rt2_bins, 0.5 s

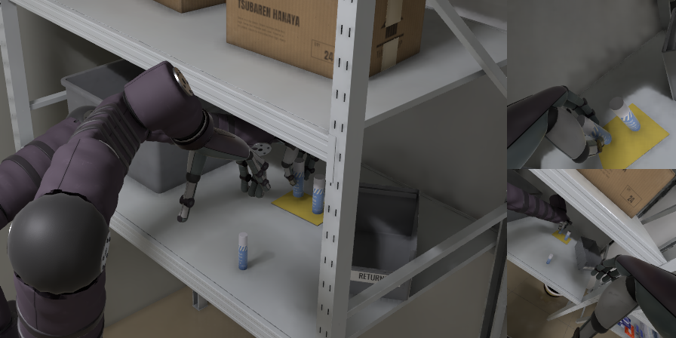R 403 -97 337, 0 0 -100, 100 0 0, 114, tips 15 -24 137, 21 109 141, 4 109 141, -13 110 136, -28 111 118. L 893 191 67, 12 0 -99, -99 0 -12, 19, tips 15 -23 139, 21 -57 140, 4 -56 140, -13 -51 136, -27 -54 121. Camera -309 -957 1034, 59 64 -50, 74 -67 1

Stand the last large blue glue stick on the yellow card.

0 128 128 128 128 128 128 0 128 128 128 128 128 128 128 128 128 128 128 128 128 128 128 129 128 117 127 127 128 246 128 128 128 128 128 128 128 128 128 128 128 128 128 128 128
